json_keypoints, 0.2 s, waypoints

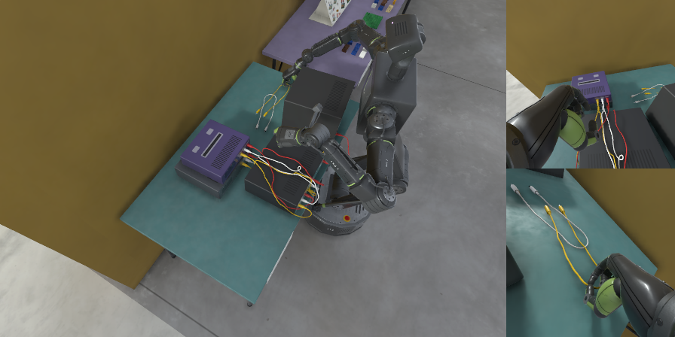R 485 -351 15, -9 15 -98, 95 30 -4, 0, tips 17 37 107, 19 49 108, 7 45 63, -10 42 56, -22 42 51. L 382 335 418, -1 -42 -91, -100 1 0, 11, tips 18 -29 106, 17 -65 107, 6 -43 74, -10 -40 66, -21 -39 60. Base. Camera 318 1064 1391, 14 -49 -86, -96 -27 0
{"right": {"points": [495.5, -368.8, 132.7, 475.1, -353.6, 15.0, 494.2, -347.6, 14.2], "thumb": [17.4, 37.2, 107.0], "index": [19.4, 49.4, 107.8], "middle": [6.8, 44.8, 62.6], "ring": [-10.4, 42.4, 55.9], "little": [-21.8, 42.0, 50.6]}, "left": {"points": [382.5, 385.7, 527.4, 366.4, 335.4, 418.5, 397.0, 335.2, 418.4], "thumb": [17.8, -28.7, 106.4], "index": [17.5, -65.3, 107.5], "middle": [6.3, -43.4, 74.2], "ring": [-10.0, -39.9, 65.9], "little": [-20.9, -38.8, 59.9]}, "base": [0.0, 0.0, 0.000]}

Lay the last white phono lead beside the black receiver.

{"right": {"points": [500.2, -363.6, 166.9, 481.4, -347.8, 49.1, 500.5, -341.9, 48.5], "thumb": [18.4, 48.2, 101.0], "index": [21.4, 39.9, 100.8], "middle": [6.8, 45.3, 62.0], "ring": [-10.4, 43.3, 55.0], "little": [-21.4, 42.1, 50.3]}, "left": {"points": [381.7, 385.8, 527.6, 365.7, 335.6, 418.7, 396.4, 335.4, 418.6], "thumb": [17.7, -28.8, 106.2], "index": [17.7, -65.4, 107.2], "middle": [6.2, -43.6, 74.5], "ring": [-10.2, -40.3, 65.4], "little": [-21.0, -39.2, 59.6]}, "base": [0.1, -0.1, 0.000]}
